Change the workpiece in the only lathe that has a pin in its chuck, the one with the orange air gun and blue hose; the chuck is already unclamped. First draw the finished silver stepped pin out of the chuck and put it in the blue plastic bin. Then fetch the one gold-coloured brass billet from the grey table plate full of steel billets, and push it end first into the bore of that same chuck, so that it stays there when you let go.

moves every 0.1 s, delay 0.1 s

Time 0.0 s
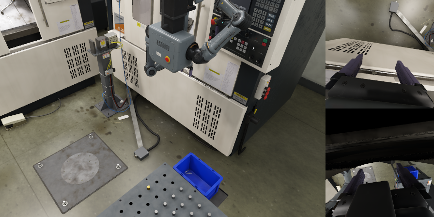C543 R614707676500600500568500427094e618643600 L559821721500600500432500573094e478796696

hold
B499504496
B496516486
B493531473
B491544462
B490552455
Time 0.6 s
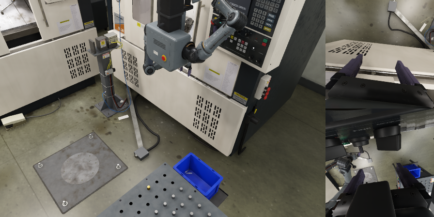C543 R606707676500600500562500422094e604643600 L555821724500600500438500578094e471796706

B490554452
B490552454
B491545461
B493533471
B496518483
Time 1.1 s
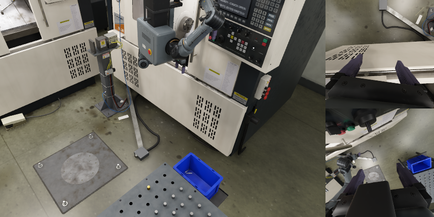C543 R587707679500600500549500413094e574643604 L544821735500600500451500587094e459796729

hold
hold
hold
hold
hold
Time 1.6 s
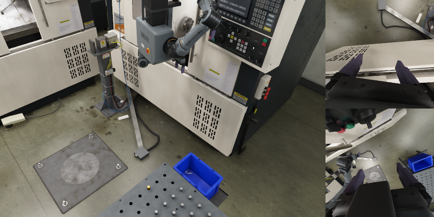C543 R587707678500600500549500413094e573643604 L545821735500600500451500587094e459796730

hold
L497499509501496498460
L494497521503491496460
L490495534505486495460
L489493544506482493500
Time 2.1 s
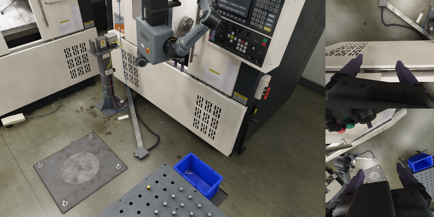C543 R587707678500600500549500413094e573643604 L542820743505600504441499581080e455795734

L490491549506480491460
L491490552505479490500
L495488552505479490500
L499488552505479491500
L503487553505478491500
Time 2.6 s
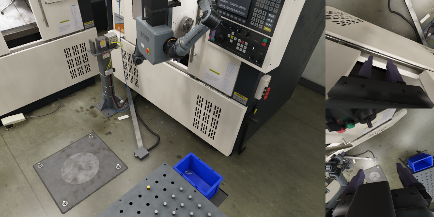C543 R587707678500600500549500413094e573643604 L539813774518596520413507548040e447794740

L506486553505478491500
L509486552505479492500
L513486551505479492500
L517486550506478493500
L518486549506478494500
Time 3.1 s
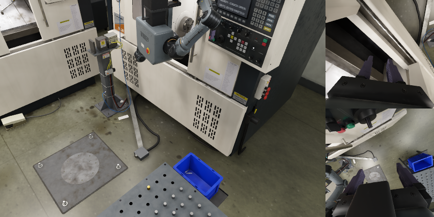C543 R587707678500600500549500413094e573643604 L544807799521591535402517514040e454793755

L520486549507478494500
L522487547507478494500
L524488546508478495500
L525488545509478496500
L525488545509477496500
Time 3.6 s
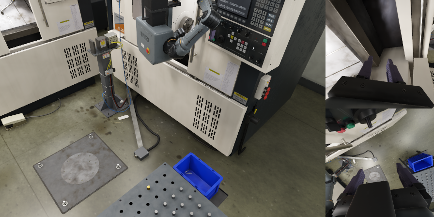C543 R587707678500600500549500413094e573643604 L557800826510583555407527476040e466782783

L526488544510477496500
L527488543511478496500
L528488543512479495500
L529488541512480494500
L530488540513481494500
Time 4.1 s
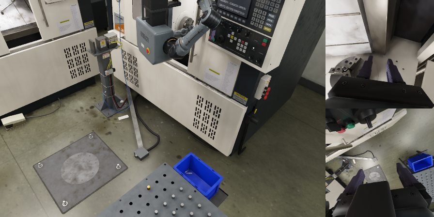C543 R587707678500600500549500413094e573643604 L571793850489569571426542447040e488764799

L531487539515484492500
L533486539516486491500
L533486536517490490500
L533485532518494489500
L526488524515498490500
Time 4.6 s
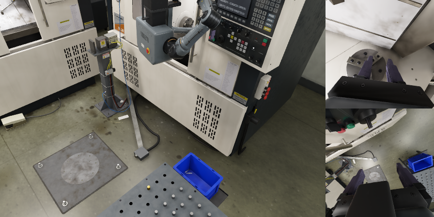C543 R587707678500600500549500413094e573643604 L589784873479545587452572451040e514748797

L519491514510501492500
L511497505505502496500
hold
hold
hold
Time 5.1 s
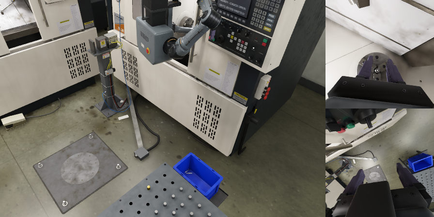C543 R587707678500600500549500413094e573643604 L593782876483540590455578456040e520745793

hold
hold
hold
L501501499
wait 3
L492497503
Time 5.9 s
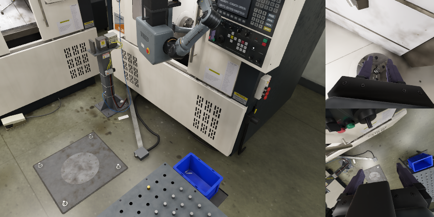C543 R587707678500600500549500413094e573643604 L593783875483541590455578456040e520745793

L484495507
L479496511
L481497512
L486498511
L489499510
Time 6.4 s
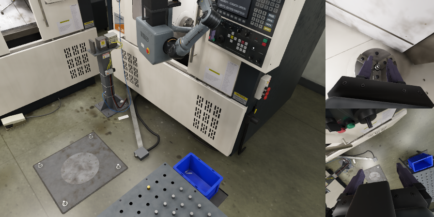C543 R587707678500600500549500413094e573643604 L584781880483541590455578456040e510747800

L494500506
hold
hold
hold
L500500500500499500460
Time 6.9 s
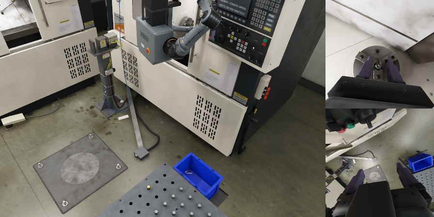C543 R587707678500600500549500413094e573643604 L582781882483541590455578456040e509747801

hold
L501500500500500500500
hold
hold
hold
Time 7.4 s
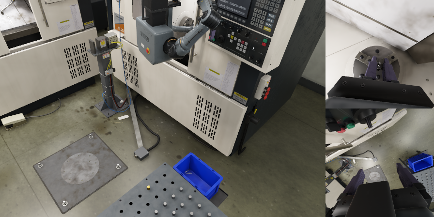C543 R587707678500600500549500413094e573643604 L583781882483541590455578456008e509747801

hold
L499500500
L502500497e499498502
L509500491
L515499485
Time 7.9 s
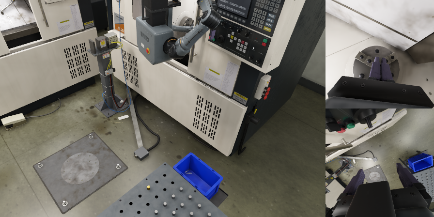C543 R587707678500600500549500413094e573643604 L584781880482540590455578456007e510746801

L518499482
L515505482498501497500
L511516482495504493500
L504526482492506490500
L494529482490505488500
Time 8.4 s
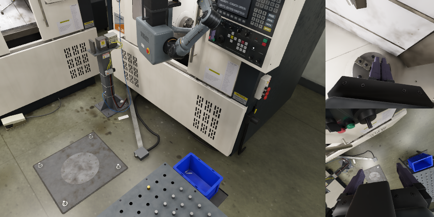C543 R587707678500600500549500413094e573643604 L591787870491548587460578452007e510751798

L485526480489504487500
L479522476488503486500
L475518471487502487500
L471516467486501488500
L468513464486500488500
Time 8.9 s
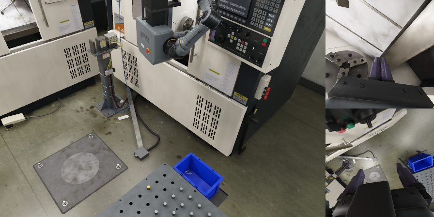C543 R587707678500600500549500413094e573643604 L579799856510568573476573436007e487770795

L466512461486499489500
L465510459486499490500
L464508459485498490500
L464506459485498491500
L465505458486498492500
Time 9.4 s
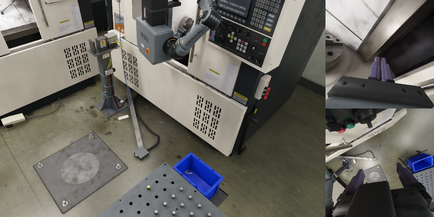C543 R587707678500600500549500413094e573643604 L559803834525581553492556418007e468788772

L465504459487498492500e483521440
L466503460487497492500e490518435
L471503465488497494500e497511443
L480502474491499496500e501505459
L489501485495500497500
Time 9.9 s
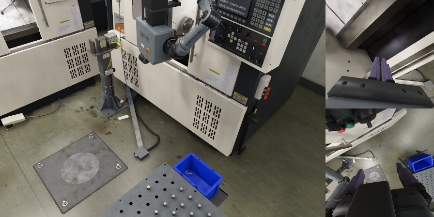C543 R587707678500600500549500413094e573643604 L542804815534587536502538407007e464796742

L496501493498500499500
hold
hold
hold
hold
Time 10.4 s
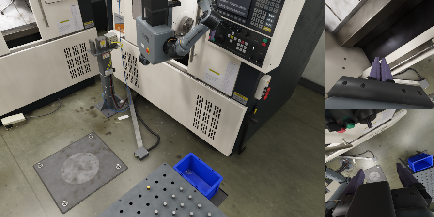C543 R587707678500600500549500413094e573643604 L541804813535587534502536407007e463796740

hold
L501499500
hold
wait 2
B498498499
B490492497
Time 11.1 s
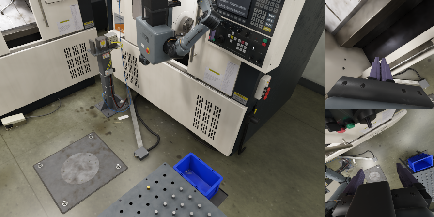C543 R587707678500600500548500413094e573643604 L542804813535587534502536407007e464796739

L500500499 B479485493
B469478490
B460472487
B454468485
B450466483
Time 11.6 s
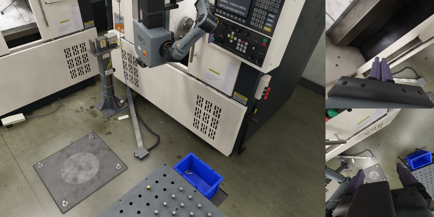C543 R579707658500600500545500411094e560643581 L538804795536587533499536407007e457796721

B449465482
B450465483
B454468485
B461472487
B469478489
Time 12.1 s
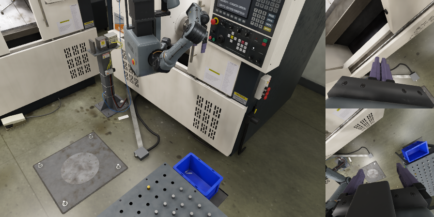C543 R561707620500600500539500408094e540643548 L530804759538587531492536407007e445796695

B478485493
B489493496
B498496496
B501493491
B501486482
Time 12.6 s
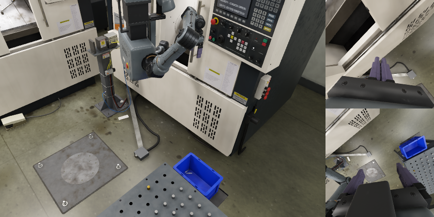C543 R557707612500600500537500407094e534643539 L529804752539587530490536407007e443796688

B500477472
B499469463
B499463454
B499457447
B498451440
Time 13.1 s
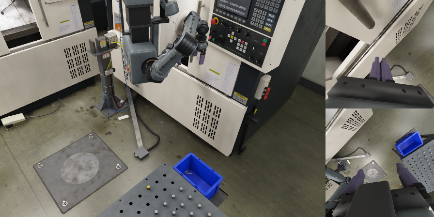C543 R560707585500600500525500403094e527643512 L551804727542587524478536409007e459796673

B497447435
B497443430
B497440425
B497437422
B497436420
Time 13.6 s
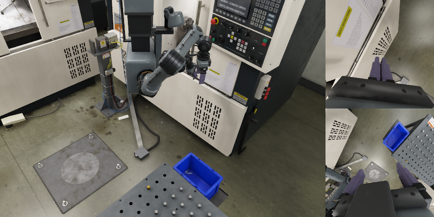C543 R554707524500600500495500400094e502643468 L586804662548587511453536420007e481796641

B496435420
B496435420
B496437421
B497439424
B497442428
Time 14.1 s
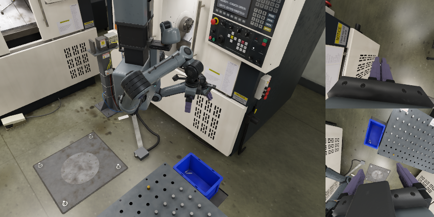C543 R531707471500600500468500405094e463643428 L600804596549587498433536436007e494796600

B498445433
B498450438
B498456445
B499462452
B500468460
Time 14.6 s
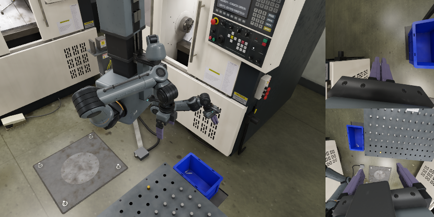C543 R498707430500600500445500416094e426643407 L597804533547587486418536455007e496796568

B500474468
B500482477
B500489487
hold
hold
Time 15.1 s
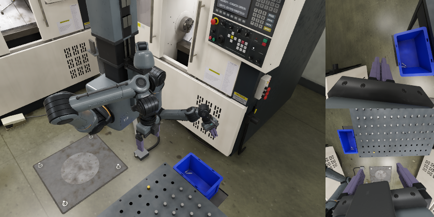C543 R487707419500600500439500421094e413643402 L592804514545587482415536461007e494796557

hold
hold
hold
L494507498500498502500
L488516496501497504500
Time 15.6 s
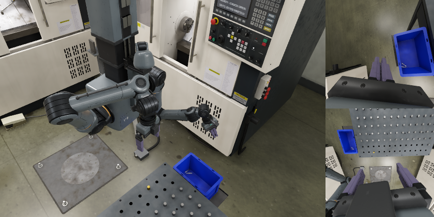C543 R487707419500600500439500421094e414643402 L592804515545587482415536460007e494796558

L481526493501495507500
L475533491501493509500
L471538489501492511500
L470539489501492511500
L470539488501492511500
